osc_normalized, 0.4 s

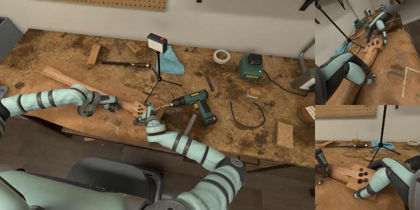R 423 -40 26, 17 69 -71, 97 -23 0, 67, tips 12 -2 104, 18 78 106, 3 78 105. L 410 91 28, -13 -16 -98, -68 73 -3, 8, tips 13 -24 105, 13 -54 106, 5 -36 63. Base. Camera 119 -211 750, 44 12 -89, 20 -98 -4

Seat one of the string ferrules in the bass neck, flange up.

[0.000, 0.000, 0.000, 0.000, 0.000, 0.000, -0.30, 0.000, 0.000, 0.000, 0.000, 0.000, 0.000, 0.000, 0.000, 0.000, -0.008, -0.004, -0.044, -0.001, 0.003, -0.176, 0.80, 0.000, 0.000, 0.000, 0.000, 0.000, 0.000, 0.000, 0.000, 0.000, 0.000, 0.000, 0.000]
